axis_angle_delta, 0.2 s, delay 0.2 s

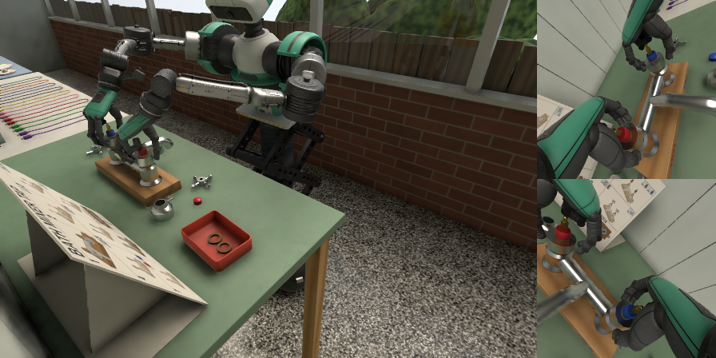R 616 -91 960, -1 -2 -100, 96 28 -2, 49, tips 14 13 124, 24 77 125, 6 78 125, -10 42 56, -22 42 51. L 618 86 960, -1 1 -100, -73 68 1, 50, tips 15 -13 124, 24 -78 125, 6 -78 125, -10 -41 58, -22 -41 53. Base. Camera 943 839 1380, -61 -56 -56, -66 75 -4

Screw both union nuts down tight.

right position: 0.1 0.0 -0.1; rotation: 0.02 0.01 1.00 47.4; gripper: 5.0; thumb: 0.0 0.0 0.0; index: 0.0 0.2 0.0; middle: 0.0 0.0 0.0; ring: 0.0 -0.1 0.8; little: 0.0 -0.1 0.4
left position: 0.1 0.2 -0.1; rotation: 0.00 -0.01 1.00 46.9; gripper: 4.9; thumb: 0.0 -0.1 0.0; index: 0.0 0.0 0.0; middle: 0.0 0.0 0.0; ring: 0.0 0.0 0.6; little: 0.1 0.1 0.5
base: 0.0 0.0 0.0
